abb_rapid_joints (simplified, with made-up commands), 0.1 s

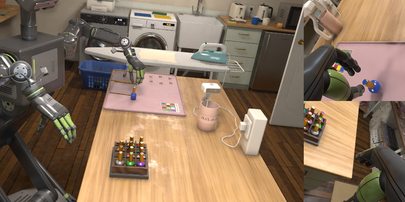R joints 135 86 -116 131 82 -73 39, 385 -311 1058, 1 0 -100, 99 15 1, 96, tips 15 -12 123, 21 106 124, 4 106 125, -13 107 122, -28 104 102. L joints 80 118 -89 110 119 -47 -43, 298 509 956, 8 -3 -100, -92 38 -8, 25, tips 15 -27 125, 23 -67 126, 7 -67 125, -10 -40 66, -21 -39 59. Torso joints 403. Base. Camera 969 -1081 1626, -30 86 -41, 92 38 11
T_ROB_R: MoveAbsJ [135.4,86.4,-115.7,131.5,82.4,-73.1,38.7], v10, fine, tool0;
T_ROB_R: g_MoveTo 96.0;
T_ROB_R: Set_thumb [15.0,-12.0,123.1];
T_ROB_R: Set_index [21.1,105.7,124.2];
T_ROB_R: Set_middle [4.0,106.3,125.3];
T_ROB_R: Set_ring [-12.5,106.7,121.6];
T_ROB_R: Set_little [-28.1,104.4,102.2];
T_ROB_L: MoveAbsJ [80.1,118.3,-88.5,110.5,119.1,-47.4,-42.6], v10, fine, tool0;
T_ROB_L: g_MoveTo 25.0;
T_ROB_L: Set_thumb [14.7,-26.9,124.7];
T_ROB_L: Set_index [23.4,-66.6,125.9];
T_ROB_L: Set_middle [6.6,-67.1,125.4];
T_ROB_L: Set_ring [-9.5,-39.8,66.1];
T_ROB_L: Set_little [-21.0,-39.2,59.4];
Set_torso [403.2];
Set_base [0.0,0.0,0.0];

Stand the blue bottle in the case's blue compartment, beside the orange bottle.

T_ROB_R: Set_thumb [14.9,-12.0,123.1];
T_ROB_L: MoveAbsJ [80.2,118.2,-89.9,109.5,119.4,-46.8,-44.4], v80, fine, tool0;
T_ROB_L: g_MoveTo 24.5;
T_ROB_L: Set_thumb [14.6,-26.9,124.7];
T_ROB_L: Set_index [23.4,-66.7,125.9];
T_ROB_L: Set_middle [6.6,-67.2,125.4];
T_ROB_L: Set_little [-21.2,-39.2,58.7];
Set_base [-0.2,0.1,0.0];
